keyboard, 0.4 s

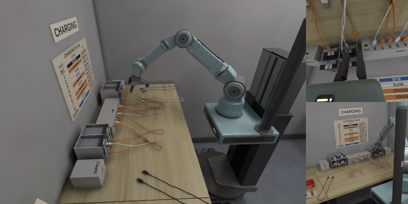R -165 579 1061, -37 93 -4, 11 0 -99, 18. Base. Camera 707, -1 54 84, 100 2 0

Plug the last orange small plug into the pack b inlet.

> a5 f12
